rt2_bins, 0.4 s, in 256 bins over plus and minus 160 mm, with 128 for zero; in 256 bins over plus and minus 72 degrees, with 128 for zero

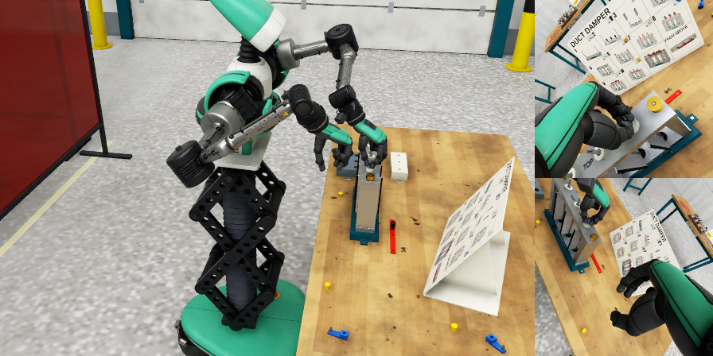R 313 -428 353, -2 -1 -100, 82 57 -2, 29, tips 16 25 124, 24 69 125, 7 69 125, -10 40 66, -21 39 59. L 421 -162 233, 0 0 -100, -99 15 0, 3, tips 15 -37 124, 24 -55 125, 6 -55 125, -10 -40 65, -21 -39 59. Base. Camera 374 -1695 1012, -15 86 -49, 98 18 0

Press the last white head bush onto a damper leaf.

0 128 128 128 128 128 128 177 128 128 128 128 128 128 128 128 128 128 128 128 128 128 128 129 128 117 128 128 128 250 128 128 128 128 127 128 128 127 128 128 128 129 128 128 129 128 128 128
